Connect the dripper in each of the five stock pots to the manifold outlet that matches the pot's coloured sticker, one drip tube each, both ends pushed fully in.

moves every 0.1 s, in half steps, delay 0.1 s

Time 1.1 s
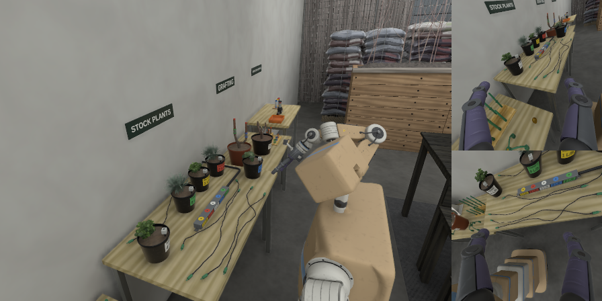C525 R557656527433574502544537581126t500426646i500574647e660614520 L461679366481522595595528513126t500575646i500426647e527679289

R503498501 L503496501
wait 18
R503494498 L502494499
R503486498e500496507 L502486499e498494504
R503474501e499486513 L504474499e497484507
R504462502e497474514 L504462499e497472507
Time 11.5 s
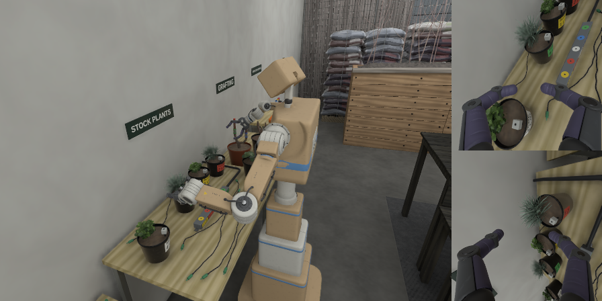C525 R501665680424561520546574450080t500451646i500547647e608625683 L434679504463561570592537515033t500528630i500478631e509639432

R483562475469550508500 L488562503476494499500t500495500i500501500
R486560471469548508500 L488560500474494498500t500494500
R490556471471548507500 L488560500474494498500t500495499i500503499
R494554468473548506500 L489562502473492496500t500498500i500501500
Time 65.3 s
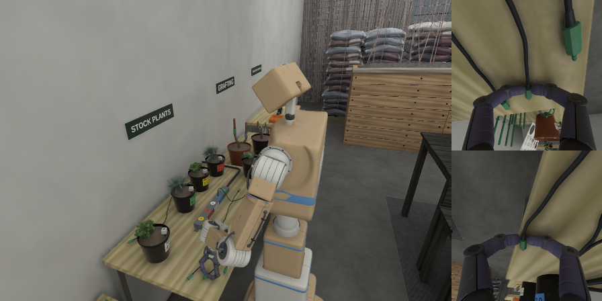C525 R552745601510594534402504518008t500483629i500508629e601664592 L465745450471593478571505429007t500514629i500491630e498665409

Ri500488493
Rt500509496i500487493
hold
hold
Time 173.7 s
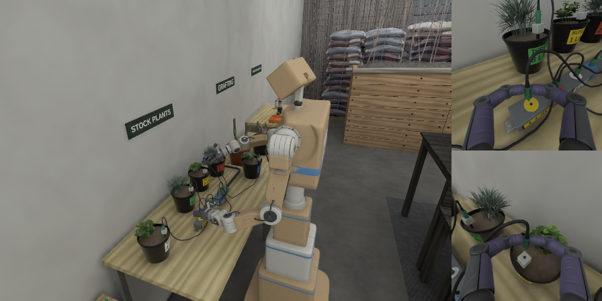C525 R452690624408534479476494597007t500488630i500512631e573657638 L451721538444535575581505559007t500513629i500490631e540675472

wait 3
L503496501
R503496501 L504496502
hold
hold
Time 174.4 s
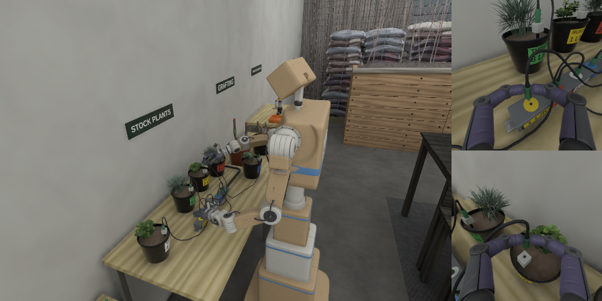C525 R452690624408534480476494597007t500488630i500512631e573658638 L451721538444535575581505559007t500513629i500490631e540675472

hold
R504504499498502501500 L501506502507500503500
R506512501 L501516504513500506500
R507514503497500502500 L501520504513500506500
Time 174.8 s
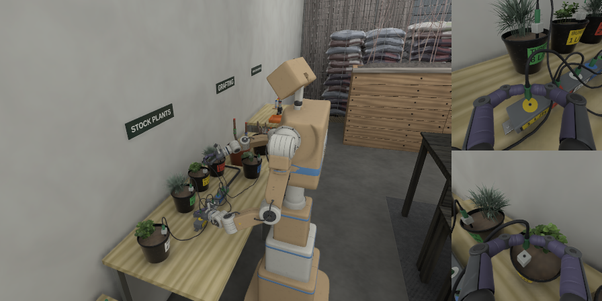C525 R453691624408534480477495597007t500488630i500512631e573658638 L451722539443532576581504559007t500513629i500490631e539675472

R506512501 L501518502513500506500
R506514501498500501500 L503516501
R504512499 L502514499
R503510498 L502510499
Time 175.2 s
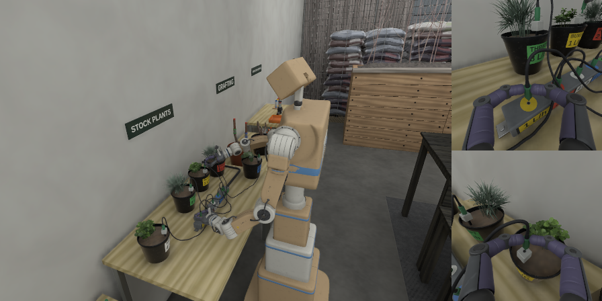C525 R453695625408533479477496597007t500488630i500512631e573659637 L451727539442524578581502559007t500513629i500490631e533673473

R502508499 L502508499
R502508499 L503508501
R502506499 L503506501
hold
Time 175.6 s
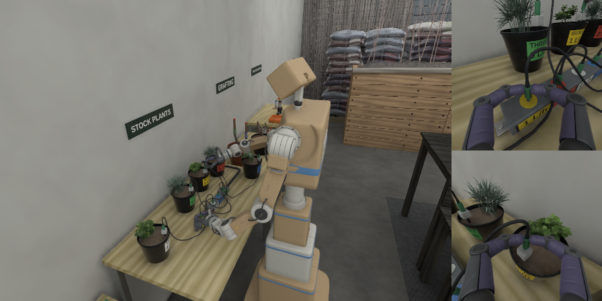C525 R453697625408532479477496597007t500488630i500512631e573659636 L451729539442524578581502559007t500513629i500490631e531673473

Rt500508495i500487493 Lt500493496i500512493
R503500501t500510494i500485491 L502500499t500491495i500514491
Rt500511493i500483490 Lt500490494i500516490
Rt500513492i500481488 Lt500489493i500518488
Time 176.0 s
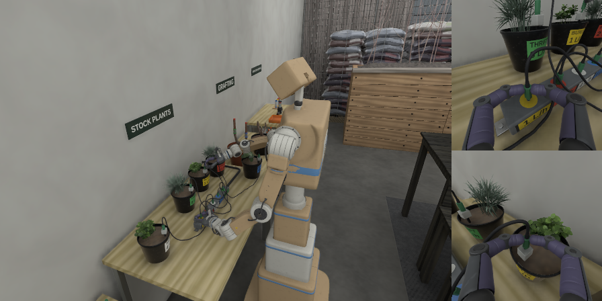C525 R453698625408532479477496597007t500488630i500512631e572659636 L451729539442525578581502559007t500513629i500490630e530673473

Rt500514491i500479486 Lt500487492i500520487
Rt500515489i500477484 Lt500486491i500522485
hold
hold
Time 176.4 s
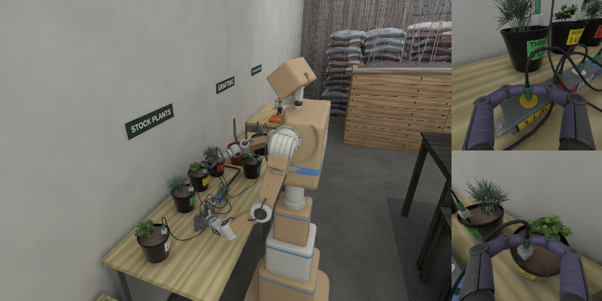C525 R453698625408533479477496597007t500489630i500512631e572659636 L451729539442525578581502559006t500513629i500491630e530673473

L504508499
L505516497
L505522497
L504522495
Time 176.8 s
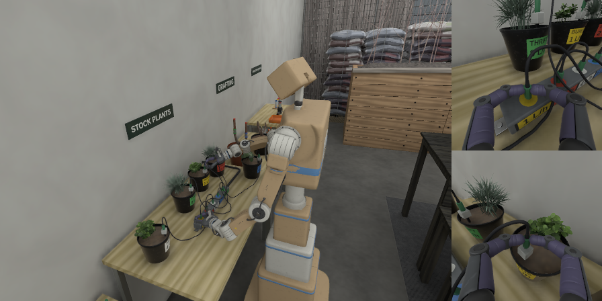C525 R454698625408533479477496597007t500489630i500512631e572659636 L451731539442524578581502559006t500513628i500490630e527672474

hold
hold
hold
R502500499
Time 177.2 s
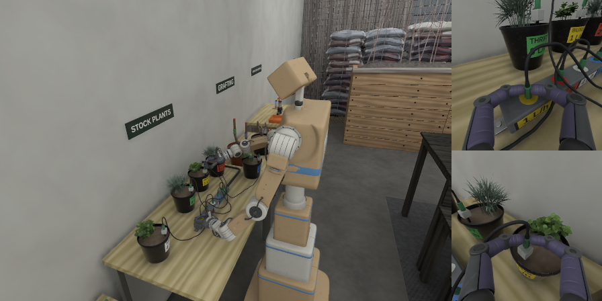C525 R454698625408533479477496597007t500489630i500512631e572659636 L451732539442524578581502559006t500513629i500491630e526671474

R502506499 L503504498
R502514499 L500498500
R502518499 L500496500
R503518501
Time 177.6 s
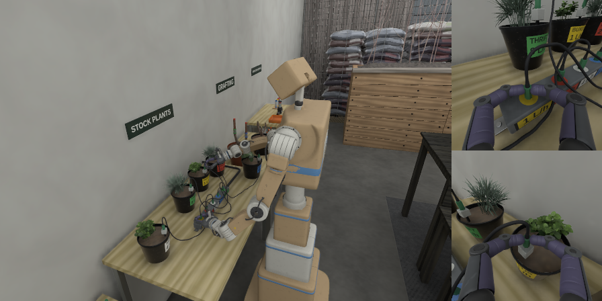C525 R453699625408532479477496597007t500489630i500512630e571659635 L451732540443525578581502559006t500513629i500491630e527672474

R504516499
hold
hold
R504518499
R507520500
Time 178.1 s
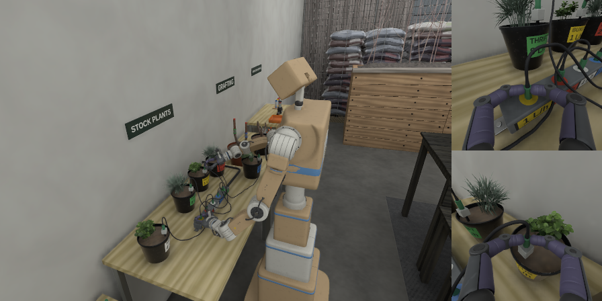C525 R453699625407532479477496597007t500489630i500512630e571658635 L451731540443525578581502559006t500513629i500491630e527672474

R509522499
R506514498
hold
R503502498
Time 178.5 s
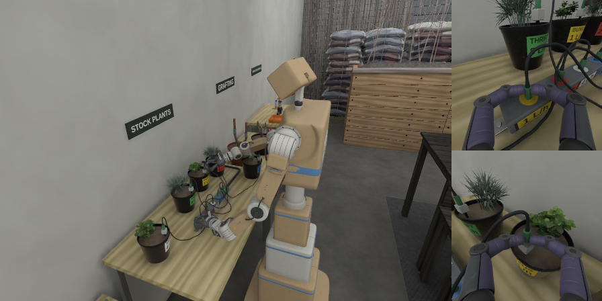C525 R454702625408533479477496597007t500489630i500512631e571659634 L451732540443525578581502559006t500513628i500491630e527672474

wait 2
R503498498
R503496501
R503492501
R503490501
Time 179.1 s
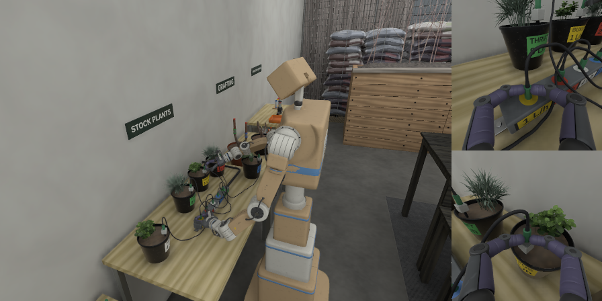C525 R454702625408533479477496597006t500489630i500512631e571659634 L451732540443525578581502559006t500513628i500491630e527672474

Rt500514490i500478485
Rt500516489i500476483
hold
hold
Ri500476482
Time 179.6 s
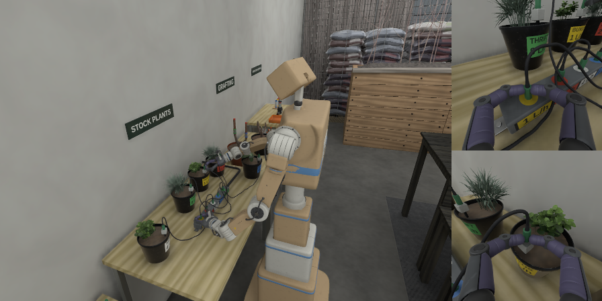C525 R454702625408533479477496597006t500489631i500511632e572659634 L451732540442525578581502559006t500513628i500491630e527672474

hold
hold
R502494499t500512491i500482487
R502496499t500502497i500494495
R504498499t500496500i500503499
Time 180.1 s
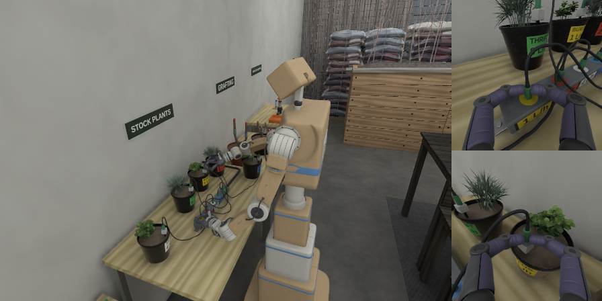C525 R454702625408532479477496597006t500488631i500511631e572659634 L451732540442525578581502559006t500513628i500491630e527672474

Rt500495500i500505499
Rt500495500i500506500
R503496498t500498499i500503500
R501476497e502494513
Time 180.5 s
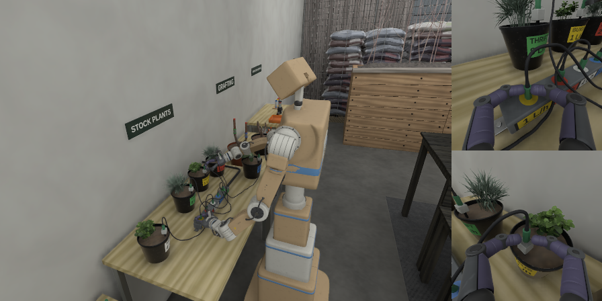C525 R454702625408532479477496597016t500483630i500516630e572659634 L451732540442525578581502559006t500513628i500491630e527672474

R499456496
R501464497
R503484498
R502496499
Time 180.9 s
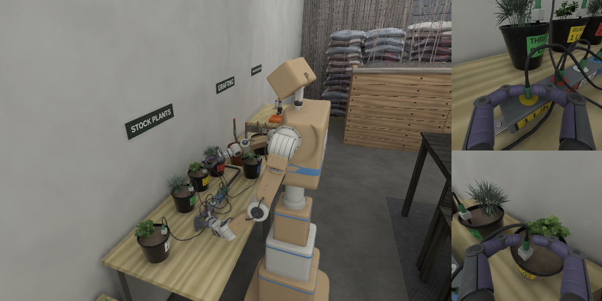C525 R454696625408533479477496597016t500484630i500516630e573658637 L451732540442525578581502559006t500513628i500491630e527672474

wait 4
R501498497t500506500i500495500
R499500498
hold
Rt500503500i500495500
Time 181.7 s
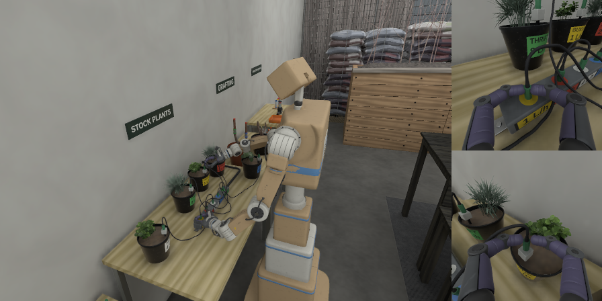C525 R453696625408533479477496597008t500488630i500513630e573658637 L451732540442525578581502559006t500513628i500491630e527672474

R502496499t500503500i500495500
R502498499i500495500
R502502499t500503500i500495500
R502508499t500502498i500495497
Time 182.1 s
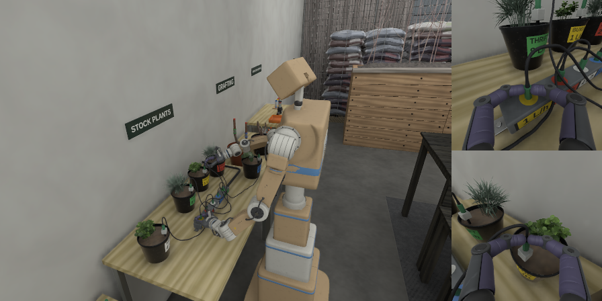C525 R453696625408533479477496597001t500491630i500508631e572658637 L451732540442525578581502559006t500513628i500491630e527672474

Rt500503498i500494496
R502504499t500503498i500493495
R503508498i500493497
R503514498
